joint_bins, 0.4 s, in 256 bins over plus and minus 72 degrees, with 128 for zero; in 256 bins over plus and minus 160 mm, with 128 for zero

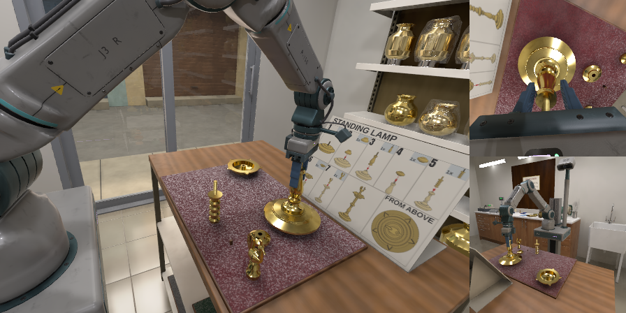R joints 15 43 22 86 -18 54 -103, 642 -11 152, 0 0 -100, -91 -42 0, 43. Torso joints 547. Camera 197 -387 447, 49 77 -40, 85 -52 6

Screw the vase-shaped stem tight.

139 132 147 128 112 132 54 99 128
